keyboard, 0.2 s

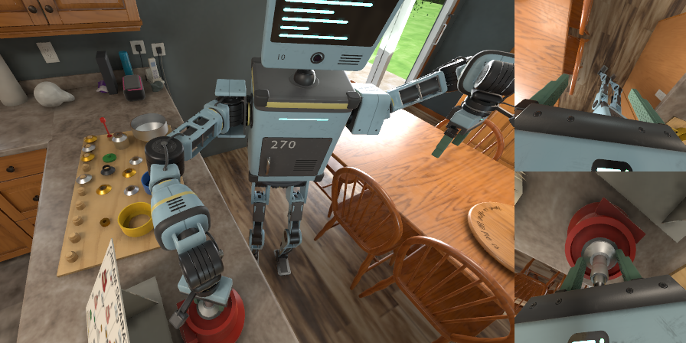R -80 667 213, 1 100 -1, -97 1 24, 55. L 598 409 573, 0 100 0, -84 0 -54, 110. Base. Camera 797, 4 69 72, 100 -6 0

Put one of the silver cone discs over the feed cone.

R> f2 x4
